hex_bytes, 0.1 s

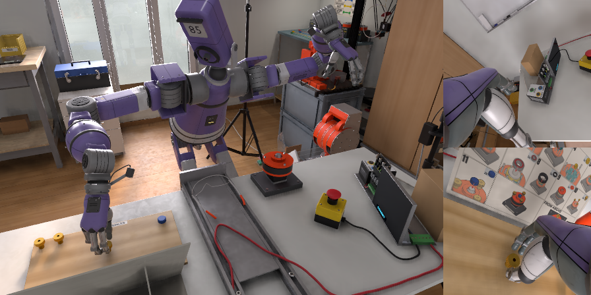R -321 646 605, 0 100 0, 2 0 -100, 33, tips 15 23 125, 24 71 125, 6 71 125, -10 40 66. L 427 353 1104, 0 100 0, -69 0 72, 96, tips 15 12 123, 21 -106 124, 4 -106 125, -13 -107 122. Base. Camera 688, -1 50 87, 100 1 0

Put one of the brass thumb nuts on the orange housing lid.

7FA7F680E800800800A79800800800800800800800800800800800800800800800800800800000800800800800800800800800800800800800800800800
